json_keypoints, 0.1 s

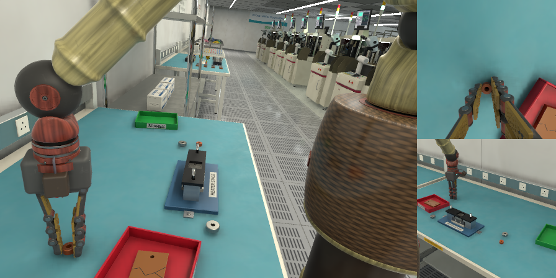R 574 503 873, 0 0 -100, -73 -68 0, 19. Camera 228 767 1257, 33 -86 -38, -91 -39 11
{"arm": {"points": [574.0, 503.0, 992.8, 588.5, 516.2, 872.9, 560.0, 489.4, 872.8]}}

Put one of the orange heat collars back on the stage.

{"arm": {"points": [574.3, 502.9, 1005.4, 587.1, 514.6, 885.3, 561.8, 490.5, 885.4]}}
